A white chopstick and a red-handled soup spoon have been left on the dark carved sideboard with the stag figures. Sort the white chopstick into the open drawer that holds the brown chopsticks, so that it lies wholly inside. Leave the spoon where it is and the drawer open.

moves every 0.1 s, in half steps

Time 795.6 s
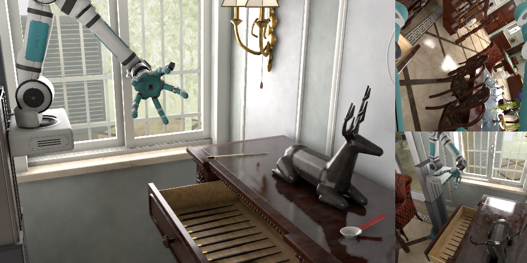C517 R469567570532519407406500467158t500410647i585472647m553573647r447573647l415472647e378485610

R499500497
Ri502499499l498499499
R499498497i510497495l490497495
Ri519494490l481494490
Ri518494489l482494489
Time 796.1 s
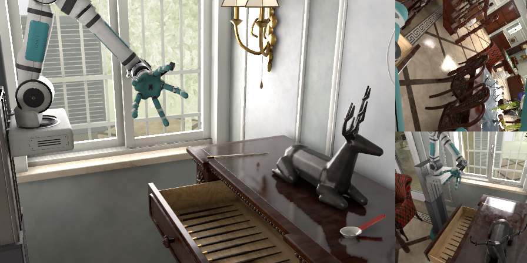C517 R469567570532519407406500467158t500410647i600467640m553573647r447573647l400467640e378485610

Ri517495487l483495487
hold
Ri509497492l491497492
hold
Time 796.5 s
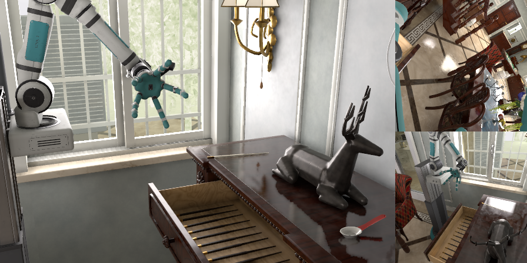C517 R469567570532519407406500467158t500410647i610464632m553573647r447573647l390464632e378485610

Ri504498496l496498496
R499500497505500498500t500504500m498497500r502497500
R498500499510500495500t500507500m496494500r504494500
R500500500517500489500t500510500m494492500r506492500
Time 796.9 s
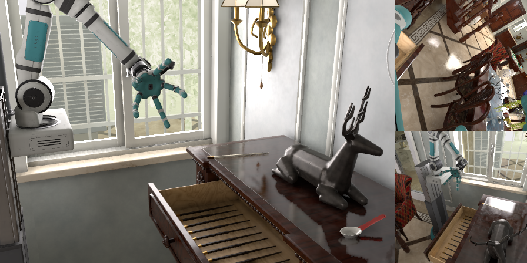C517 R469568570533523408406504467152t500416647i612463630m549568647r451568647l388463630e376485610

R503502499525500483500t500510500m494492500r506492500
R503504499534500482500t500508500m494492500r506492500
R502504501539502480500t500506500m494492500r506492500
R504504501540504478500t500505500m494491500r506491500
